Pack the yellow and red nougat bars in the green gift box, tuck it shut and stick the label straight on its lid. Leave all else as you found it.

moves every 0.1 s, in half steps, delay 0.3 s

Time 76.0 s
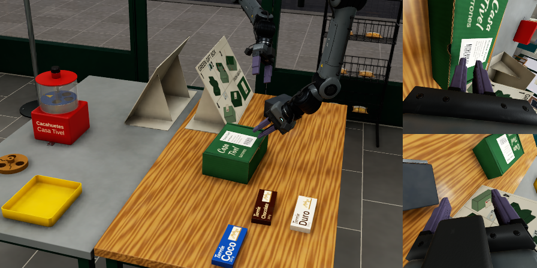C528 R565687732490571430439440448080e551632857 L551703644434570527435428526016e610579632

L492528502
L499528502
L502518501
L502508501
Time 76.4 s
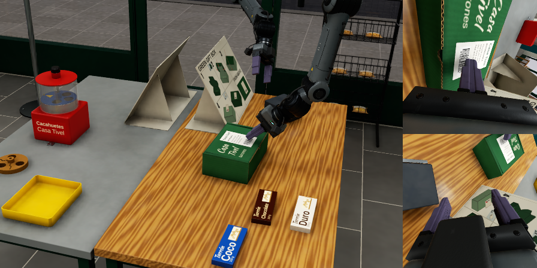C528 R565687732490571430439440448080e551632857 L545709647434570527435429526000e606584634

L500496500
L493486503
L466484514
L444492522e473498498
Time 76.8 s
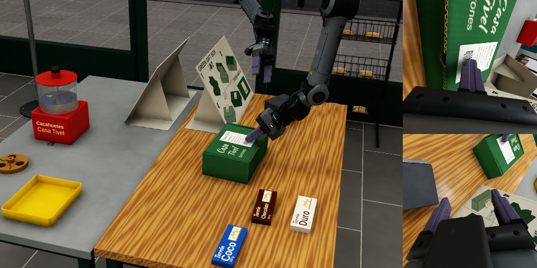C528 R565688732490571430439440448080e551632857 L545710647434570527435429526000e606587635

L456510518e474512505
L484522507
L502518501
L502508501
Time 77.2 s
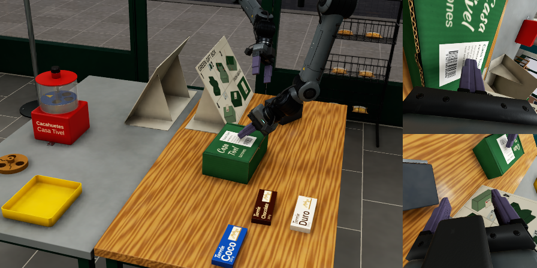C528 R565687732490571430439440448080e551632857 L537708650434570527435429526000e603585634

L502498501
L495486504
L467484515
L443492521
